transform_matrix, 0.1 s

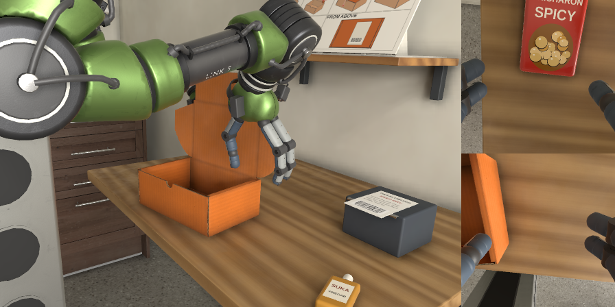R 260 -174 941, 17 0 -99, 0 -100 0, 86, tips 0 -52 146, 12 51 147, -12 51 147. L 566 269 870, 24 -4 -97, -20 -98 -1, 94, tips 0 56 146, 12 -55 147, -12 -55 147. Base. Camera -241 -573 1135, 71 65 -26, 68 -73 3
right matrix: 0.985 0.004 0.172 0.260 0.004 -1.000 -0.001 -0.174 0.172 0.002 -0.985 0.941; gripper: 0.086; thumb: 0.000 -0.052 0.146; index: 0.012 0.051 0.147; middle: -0.012 0.051 0.147
left matrix: 0.950 -0.204 0.236 0.566 -0.200 -0.979 -0.040 0.269 0.239 -0.009 -0.971 0.870; gripper: 0.094; thumb: 0.000 0.056 0.146; index: 0.012 -0.055 0.147; middle: -0.012 -0.055 0.147
base: 0.000 0.000 0.000

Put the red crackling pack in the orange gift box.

right matrix: 0.985 0.004 0.172 0.260 0.004 -1.000 -0.001 -0.175 0.172 0.001 -0.985 0.941; thumb: 0.000 -0.053 0.146
left matrix: 0.963 -0.230 0.142 0.610 -0.227 -0.973 -0.036 0.248 0.146 0.002 -0.989 0.859
